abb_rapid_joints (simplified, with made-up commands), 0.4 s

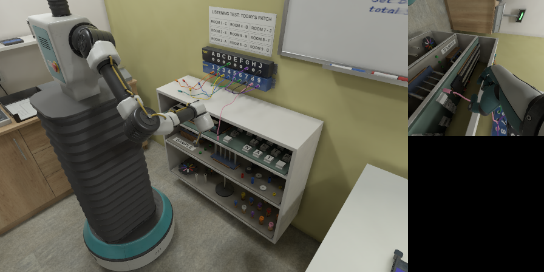R joints -19 52 102 103 -35 -134, 407 -355 837, 80 -2 -59, 1 100 -3, 16, tips 17 25 106, 17 69 108, 6 44 74, -10 40 66, -22 39 60. Torso joints 413. Base. Camera -396 -1081 1549, 59 56 -58, 68 -73 -3
MoveAbsJ [-19.2,51.5,102.1,103.4,-34.9,-134.1], v10, fine, tool0;
g_MoveTo 15.7;
Set_thumb [16.9,25.4,106.3];
Set_index [17.0,68.6,107.8];
Set_middle [6.2,43.6,74.1];
Set_ring [-9.7,40.3,65.8];
Set_little [-21.6,39.3,59.7];
Set_torso [412.6];
Set_base [0.0,0.0,0.0];

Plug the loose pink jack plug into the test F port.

MoveAbsJ [-11.3,41.7,88.4,104.1,-39.7,-153.4], v150, fine, tool0;
g_MoveTo 15.9;
Set_thumb [16.9,25.6,106.3];
Set_index [16.7,69.1,107.1];
Set_middle [6.2,43.7,74.2];
Set_ring [-9.7,40.3,65.0];
Set_little [-21.3,39.4,59.1];
Set_base [0.0,-0.1,0.0];
